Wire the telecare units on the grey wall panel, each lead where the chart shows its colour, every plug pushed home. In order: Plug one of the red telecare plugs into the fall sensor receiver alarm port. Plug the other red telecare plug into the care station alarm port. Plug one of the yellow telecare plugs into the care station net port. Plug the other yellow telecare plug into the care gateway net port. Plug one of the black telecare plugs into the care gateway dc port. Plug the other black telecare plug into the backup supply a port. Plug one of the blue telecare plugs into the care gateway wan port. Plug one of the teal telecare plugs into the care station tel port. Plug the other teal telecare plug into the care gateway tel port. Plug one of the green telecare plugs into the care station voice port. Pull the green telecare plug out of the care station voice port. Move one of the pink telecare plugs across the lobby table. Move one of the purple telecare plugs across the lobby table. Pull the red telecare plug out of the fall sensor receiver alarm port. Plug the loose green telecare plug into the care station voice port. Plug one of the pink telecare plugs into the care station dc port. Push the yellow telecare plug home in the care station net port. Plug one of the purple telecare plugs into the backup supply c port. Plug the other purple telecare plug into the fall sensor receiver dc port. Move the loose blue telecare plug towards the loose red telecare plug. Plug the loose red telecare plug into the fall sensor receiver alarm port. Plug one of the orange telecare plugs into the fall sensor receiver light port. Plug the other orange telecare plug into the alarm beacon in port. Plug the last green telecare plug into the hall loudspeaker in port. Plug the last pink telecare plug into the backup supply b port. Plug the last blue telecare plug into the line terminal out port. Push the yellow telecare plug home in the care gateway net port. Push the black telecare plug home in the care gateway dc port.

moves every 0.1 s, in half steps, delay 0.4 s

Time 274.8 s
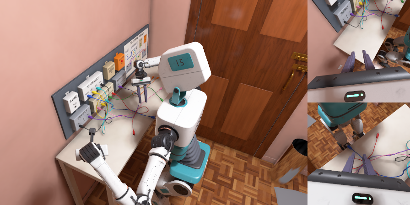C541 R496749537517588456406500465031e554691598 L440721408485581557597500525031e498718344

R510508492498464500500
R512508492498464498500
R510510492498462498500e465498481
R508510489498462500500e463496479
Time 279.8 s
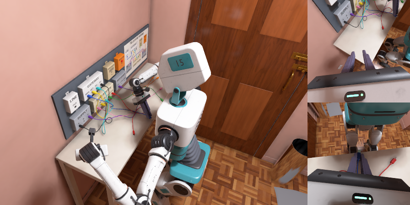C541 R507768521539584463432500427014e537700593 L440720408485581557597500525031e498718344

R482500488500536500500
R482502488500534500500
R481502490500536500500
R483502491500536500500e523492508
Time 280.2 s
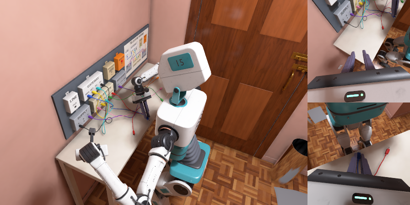C541 R503767518529584455416500446014e541700595 L440720408485581557597500525031e498718344

R483502491500536502500e521492506
R481502490500534502500e519492506
R483506491500532500500
R487514493500526500500
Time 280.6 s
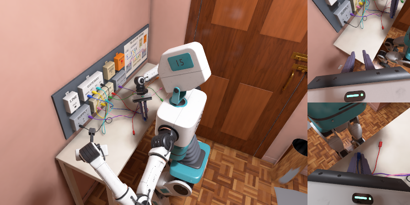C541 R499768516516584449404501471014e545700597 L440720408485581557597500525031e498718344

R493522497500516500500
R496522497500508500500
R500518500500502500517
R500510500
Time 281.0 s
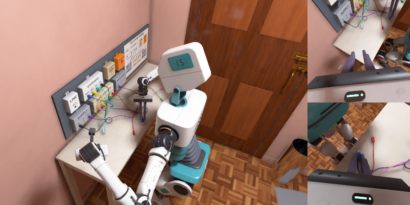C541 R496769514503585447400500496014e549698598 L440720408485581557597500525031e498718344

hold
hold
hold
hold
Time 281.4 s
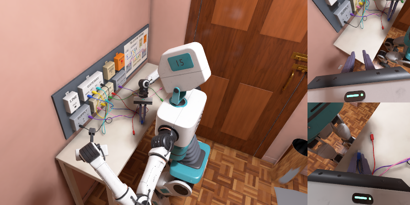C541 R495773513500584446400500501014e550700599 L440720408485581557597500525031e498718344

hold
hold
hold
R500498500
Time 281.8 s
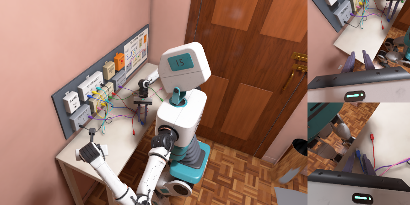C541 R495773513500584446400500501031e549700599 L440720408485581557597500525031e498718344

R500486500
R498472498
R486458487496496499500
R471448472492488500500
R454450455488482500500
R446456443486478497500
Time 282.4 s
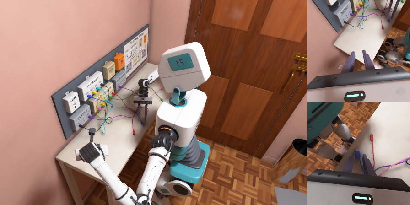C541 R495770513500584446400500501031e550699599 L440720408485581557597500525031e498718344

R450466450486480497500e430504462
R462474462488486500500e453500471
R479486480494494501500e475502483
R493496493
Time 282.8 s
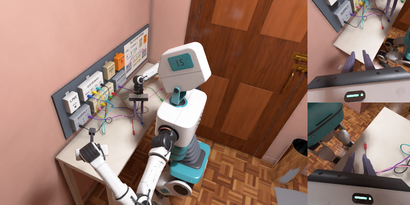C541 R487760506506581441400500491031e542698595 L440720408485581557597500525031e498718344

hold
hold
hold
hold
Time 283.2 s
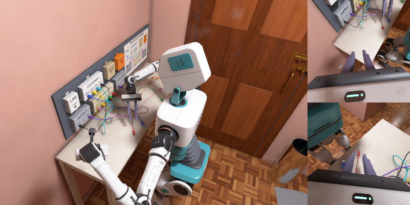C541 R480756499512577437402501481031e530698589 L440721408485581557597500525031e498718344

hold
R500500502
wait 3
R503510486500498500500
R504522468
R506538456500498500500
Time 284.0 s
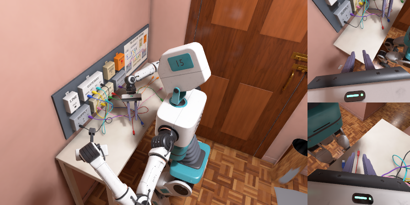C541 R480756499512577437402500482031e531698589 L440720408485581557597500525031e498718344

R508552457500496500500
R506560469
R503556486
R501540496
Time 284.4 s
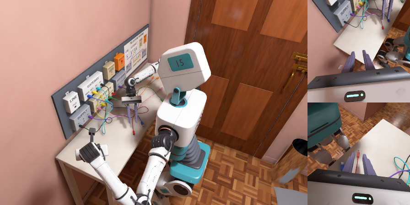C541 R481760493513577437402500480031e527700587 L440720408485581557597500525031e498718344

R500524500
R500510500
R500504500
hold
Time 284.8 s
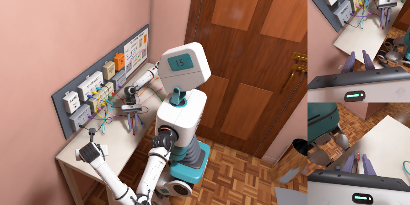C541 R482772489514577437402501479031e524706584 L440720408485581557597500525031e498718344

R500500500500500500469
hold
hold
hold
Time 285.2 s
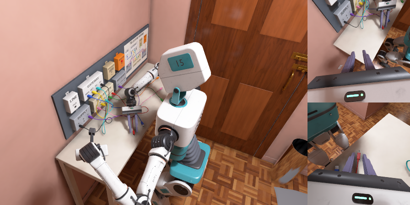C541 R482774489513577437402500479031e524707584 L440720408485581557597500525031e498718344

hold
hold
hold
hold
